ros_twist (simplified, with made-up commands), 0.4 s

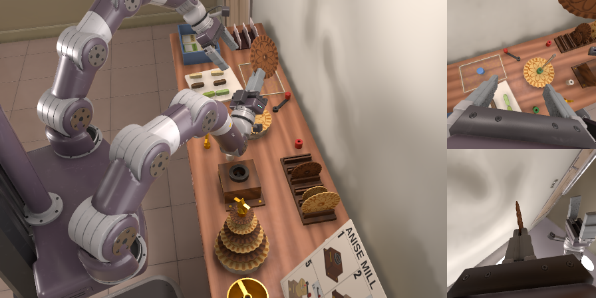R 596 167 279, 67 61 41, -42 78 -47, 4. L 590 358 226, 46 -36 -81, -69 -72 -8, 94. Base. Camera 96 -701 1035, 27 63 -73, 90 -43 -3

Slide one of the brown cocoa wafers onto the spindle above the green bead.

right_twist: {linear: {x: 0.005, y: 0.017, z: -0.025}, angular: {x: -0.61, y: -0.35, z: 0.13}}
right_gripper: {position: 0.007}
left_twist: {linear: {x: 0.000, y: 0.000, z: 0.000}, angular: {x: 0.00, y: 0.00, z: 0.00}}
left_gripper: {position: 0.094}
cmd_vel: {linear: {x: 0.000, y: 0.000}, angular: {z: 0.000}}
